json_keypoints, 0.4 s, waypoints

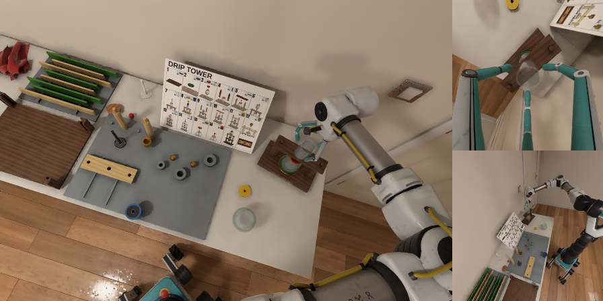R 107 -797 222, 0 -1 -100, 52 -85 1, 77, tips 0 -45 199, 39 22 199, -39 22 199. Base. Camera 124 -293 1001, 20 -33 -92, -69 -72 10
{"arm": {"points": [106.9, -796.7, 342.1, 82.0, -756.1, 221.7, 132.9, -838.8, 222.5], "thumb": [0.0, -45.3, 198.9], "index": [39.0, 22.0, 199.1], "middle": [-38.8, 22.4, 199.3]}, "base": [0.0, 0.0, 0.000]}

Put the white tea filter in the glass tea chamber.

{"arm": {"points": [107.3, -796.2, 427.2, 82.2, -755.3, 306.9, 133.4, -838.6, 307.6], "thumb": [0.0, -45.5, 198.9], "index": [39.6, 22.2, 199.1], "middle": [-39.2, 22.5, 199.3]}}
